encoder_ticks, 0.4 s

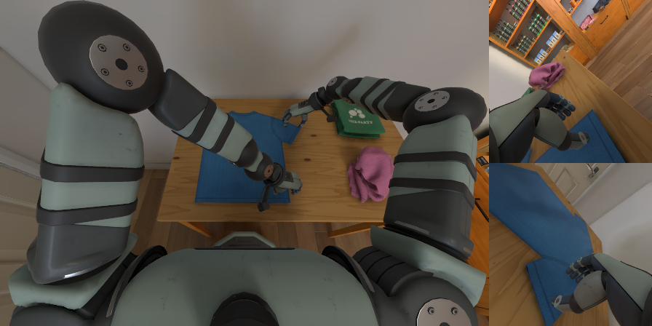R joints 113 27 27 65 -4 -53 -91, 596 -204 49, 0 1 -100, 17 99 1, 43, tips 13 12 105, 17 67 105, 4 68 105, -10 68 102. L joints 137 -12 45 121 -5 8 -47, 303 -135 51, 0 -2 -100, -11 99 -2, 41, tips 13 -13 104, 18 -66 105, 4 -67 105, -10 -67 102. Torso joints 647. Base. Head 0 60. Camera 121 -2 563, 50 0 -87, 0 -100 0
3333,2358,2352,2784,2006,1447,1012,43,13,12,105,17,67,105,4,68,105,-10,68,102,3603,1909,2563,3422,1997,2141,1515,41,13,-13,104,18,-66,105,4,-67,105,-10,-67,102,647,0,0,2048,2048,2732

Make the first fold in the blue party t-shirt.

3321,2357,2353,2778,2002,1451,1010,44,13,11,104,17,67,105,4,68,105,-10,68,102,3591,1906,2555,3425,1993,2153,1506,41,13,-13,104,18,-66,105,4,-67,105,-10,-68,102,647,0,0,2048,2049,2732
